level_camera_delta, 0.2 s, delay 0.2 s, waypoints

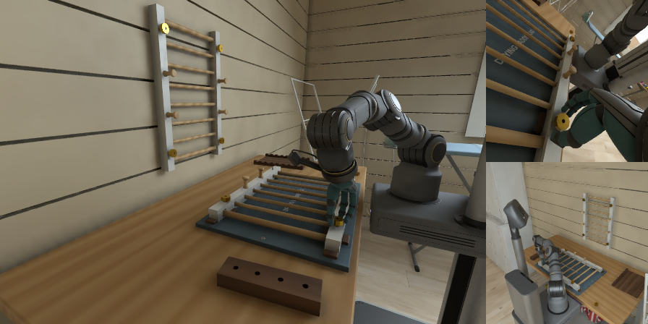R 209 247 476, -10 99 -7, 79 12 60, 36, tips 13 15 104, 20 63 105, 5 64 105. Base. Camera 309, 0 24 97, 100 0 0

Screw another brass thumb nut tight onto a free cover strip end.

R500499499500500500501t500500500i500500500m500500500 B500500500
